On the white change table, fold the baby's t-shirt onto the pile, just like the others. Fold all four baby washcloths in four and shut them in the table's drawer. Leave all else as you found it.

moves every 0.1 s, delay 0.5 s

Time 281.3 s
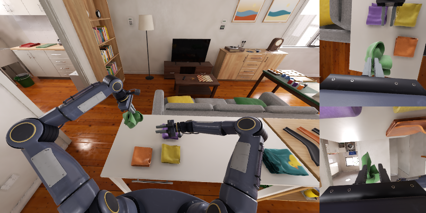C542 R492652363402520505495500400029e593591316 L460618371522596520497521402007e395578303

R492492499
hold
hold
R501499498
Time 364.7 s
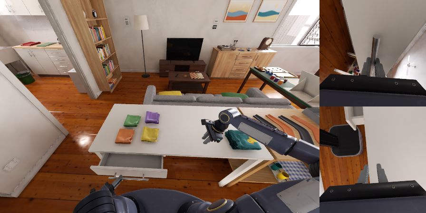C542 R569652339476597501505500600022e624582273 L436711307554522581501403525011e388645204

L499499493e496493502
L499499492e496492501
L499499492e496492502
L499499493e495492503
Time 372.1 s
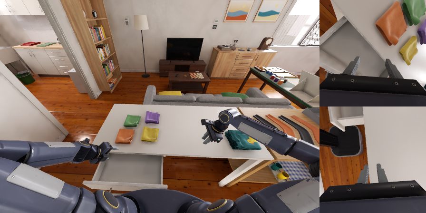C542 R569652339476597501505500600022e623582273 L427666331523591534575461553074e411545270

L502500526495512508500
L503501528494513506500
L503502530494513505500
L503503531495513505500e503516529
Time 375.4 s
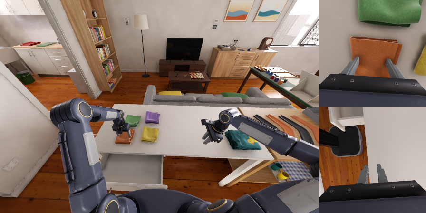C542 R569652339476597501505500600022e623582272 L431683370500600500600500494074e424567316

L500502499
hold
L500502499
hold
L500502499
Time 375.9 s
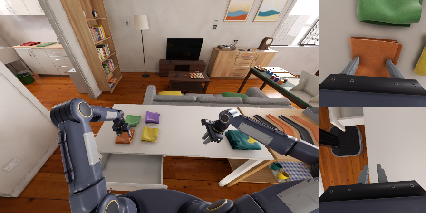C542 R569652339476597501505500600022e623582272 L431683370500600500600500494074e424567316

L500502499500499500495
hold
L500502499
L500503499
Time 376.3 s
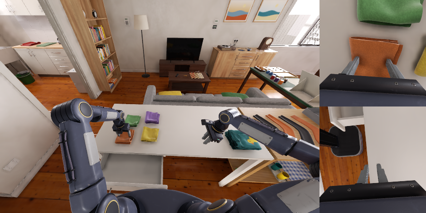C542 R569652339476597501505500600022e623582272 L431684370500600500600500494074e424568317

hold
hold
L499502499500500500493
L499503499
hold
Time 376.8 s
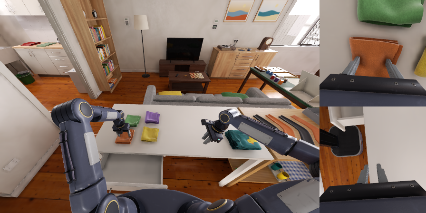C542 R569652339476597501505500600022e623582272 L431684370500600500600500495069e424568317

hold
L499502499500500500494
hold
L499503498
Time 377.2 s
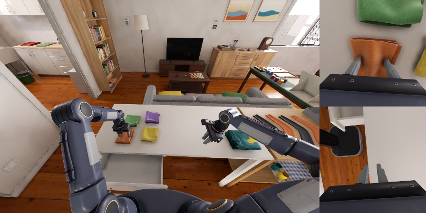C542 R569652339476597501505500600022e623582272 L431684371500600500600500495063e424568317

hold
L499503498500500500493
hold
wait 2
L499502499500500500493
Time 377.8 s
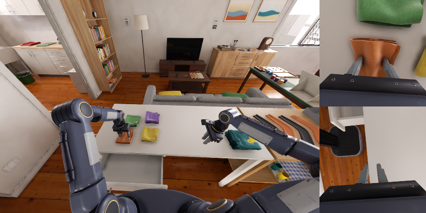C542 R569652339476597501505500600022e623582272 L431684371500600500600500495057e424568317

hold
L499503498
hold
L499503499500500500494
hold
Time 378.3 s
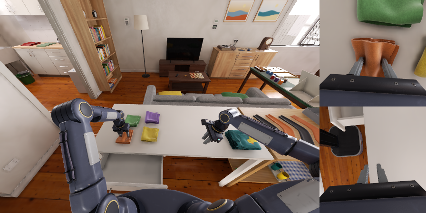C542 R569652339476597501505500600022e623582272 L431684371500600500600500495044e424568317

hold
hold
L499503498500500500492
hold
hold
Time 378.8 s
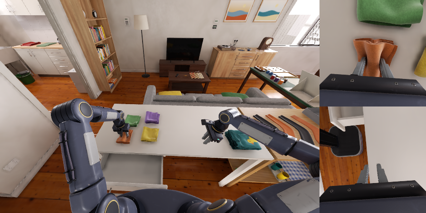C542 R569652339476597501505500600022e623582272 L431684371500600501600500495039e424568317

hold
L499503498500500500493
hold
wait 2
L499503499499500500492
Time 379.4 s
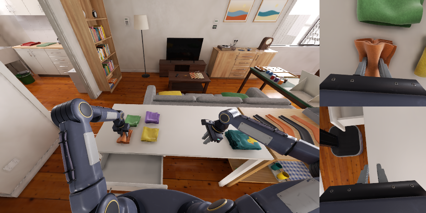C542 R569652339476597501505500600022e623582272 L431684371500600501600500495031e424568317

hold
hold
hold
L499503498500500500490
hold
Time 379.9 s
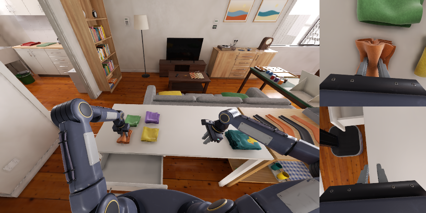C542 R569652339476597501505500600022e623582272 L431684371500600501600500495021e424568317

L500503498
hold
L500503498500500500491
hold
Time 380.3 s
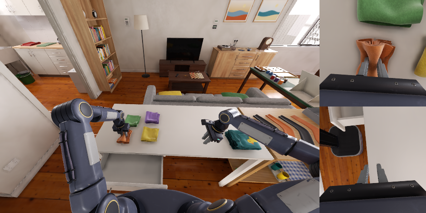C542 R569652339476597501505500600022e623582272 L431684371500600500600500495018e424568317

L500503498500500500491
L499503498500500500491
L499503498500500500492
hold
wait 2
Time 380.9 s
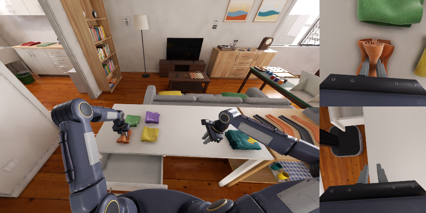C542 R569652339476597501505500600022e623582272 L431684371500600501600500495016e424568317

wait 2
L500497499
L500494498499500499500
L500491497
L499488496499501500500
L499487494
L499488491
L499490488
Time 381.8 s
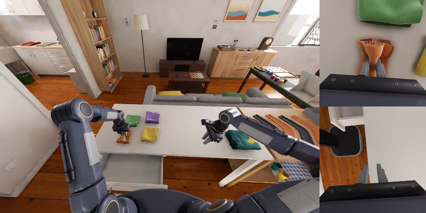C542 R569652339476597501505500600022e623582272 L431682370500600500600500495016e424567316

L498491487
L498494486
L499496488
L499498493
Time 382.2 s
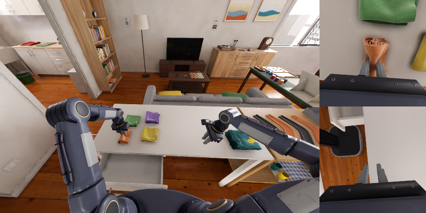C542 R569652339476597501505500600022e623582272 L430678368500600499600500494016e424563313

hold
hold
hold
hold
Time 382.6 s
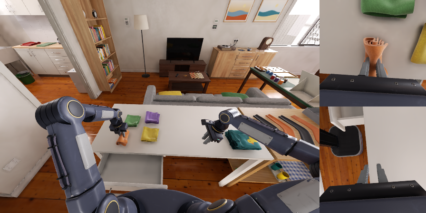C542 R569652339476597501505500600022e623582272 L430675363500600499600500494016e423560309

L500499498
L499497492
L498495484
L497494475
L496494469
L496495466
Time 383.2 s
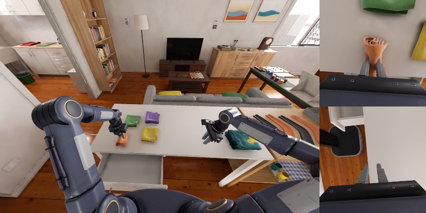C542 R569652339476597501505500600022e623582272 L430675362500600499600500494016e423559308

L496496466
L496498466
L495500464500500500500
L495502463
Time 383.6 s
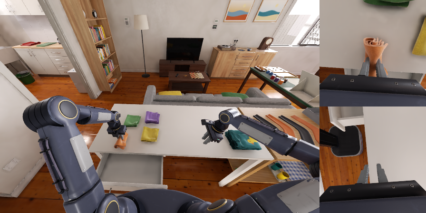C542 R569652339476597501505500600022e623582272 L429672353500600500600500494016e422554302

L495503463
L495505466
L495507472
L495514478
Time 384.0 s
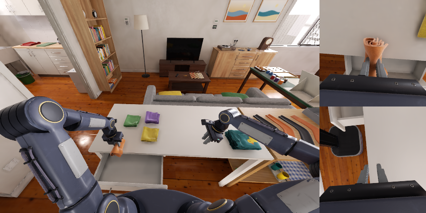C542 R569652339476597501505501600022e623582272 L427672338500600500600500494016e420549293

L495522484
L496529490
L497534494
L498534497
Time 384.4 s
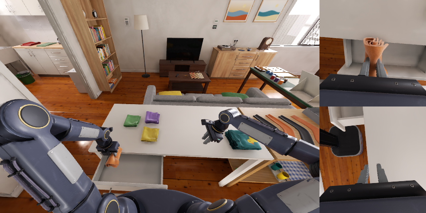C542 R569652339476597501505500600022e623582273 L425674325500600500600500494016e419547287

L498532499
L498531499501500500500
L499531499
L499525500
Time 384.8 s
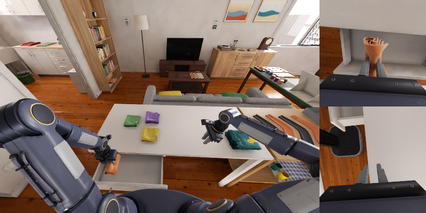C542 R569652339476597501505500600022e623582273 L423685319500600499600500494016e419553298

L499519499
L500510499
hold
hold
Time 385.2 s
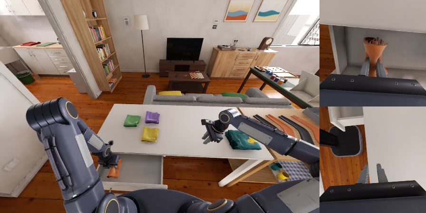C542 R569652339476597501505500600022e623582272 L422700318500600500600500494016e420564312

hold
hold
L500502499
L500504499
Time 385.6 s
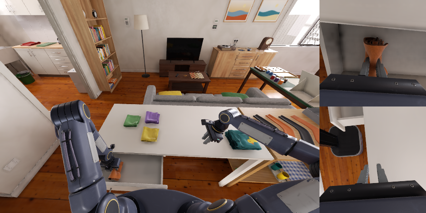C542 R569652339476597501505500600022e624582272 L423707319500600500600500494016e422570317

L501506499
L501507499
L501508500
L501508500
L501506499
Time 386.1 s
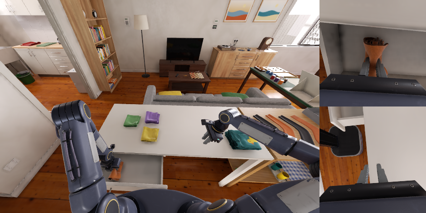C542 R569652339476597501505500600022e623582272 L423707318500600500600500494016e422571318

L501504499
hold
L500501499
hold
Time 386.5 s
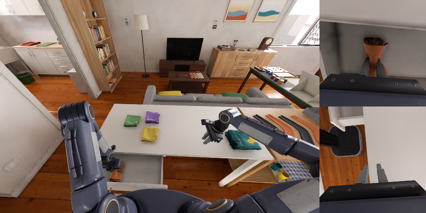C542 R569652339476597501505500600022e623582272 L423711319500600500600500494016e423574321

hold
L499499499500500500514
hold
L500500499
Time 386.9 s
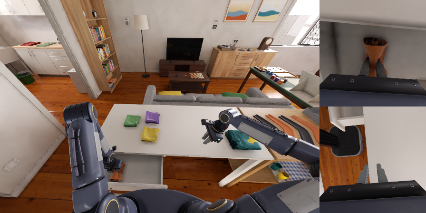C542 R569652339476597501505500600022e623582272 L424712319500600500600500494016e424576322

hold
hold
hold
hold
